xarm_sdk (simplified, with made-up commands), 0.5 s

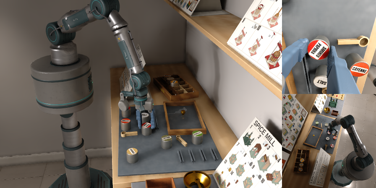R 431 -405 53, 0 1 -100, -95 32 0, 50. Base. Camera 323 -1680 847, 8 90 -43, 99 -10 -4
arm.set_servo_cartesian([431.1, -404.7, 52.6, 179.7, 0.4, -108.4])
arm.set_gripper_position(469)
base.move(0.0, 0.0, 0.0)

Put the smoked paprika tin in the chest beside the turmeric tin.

arm.set_servo_cartesian([461.4, -370.6, 113.1, 179.9, 0.4, -105.5])
arm.set_gripper_position(376)
